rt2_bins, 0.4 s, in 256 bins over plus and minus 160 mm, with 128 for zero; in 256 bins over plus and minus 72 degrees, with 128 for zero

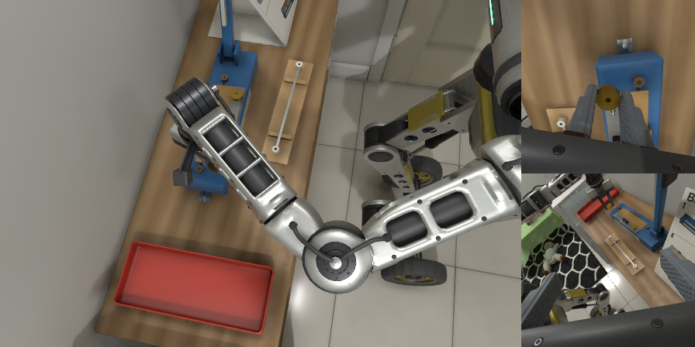R 303 -308 406, 33 79 -52, 83 -50 -23, 110. L 519 175 104, 0 0 -100, 91 -41 0, 25. Base. Camera 351 489 847, 10 -38 -92, -99 -11 -6

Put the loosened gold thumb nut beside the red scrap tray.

0 128 128 128 128 128 128 0 128 161 127 128 128 57 207 128 128 128
